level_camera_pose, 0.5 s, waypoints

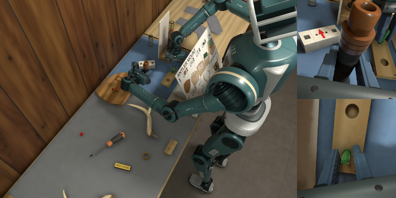R 135 1148 1030, -5 96 -26, -98 0 18, 23. L -24 1104 981, 49 40 77, 85 0 -53, 30. Base. Camera 1187, -1 82 58, 100 1 0
R534787507495596474402500518023 L494776495549540577585500447030 B500500500

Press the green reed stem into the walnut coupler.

R534786507495596474402500518000 L494777495549540577585499447000
